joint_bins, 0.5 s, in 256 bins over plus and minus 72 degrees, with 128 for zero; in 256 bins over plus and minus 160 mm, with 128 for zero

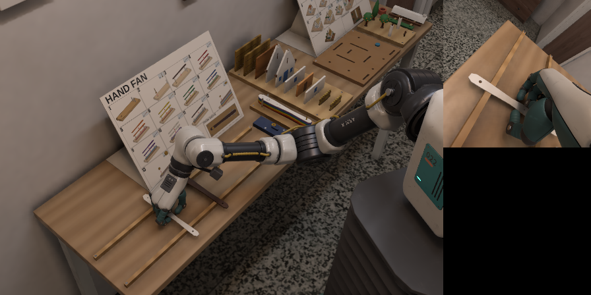R joints 20 28 90 47 -75 -30, 523 -351 788, -1 0 -100, 86 50 -1, 9, tips 17 29 106, 18 64 108, 6 43 74, -10 40 66, -21 39 59. Torso joints 324. Base. Camera 659 438 1866, -23 -66 -72, -94 33 0

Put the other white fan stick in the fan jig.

128 128 128 128 128 128 1 128 132 128 129 121 128 128 128 128 128 128 128 128 128 128 128 128 128 128
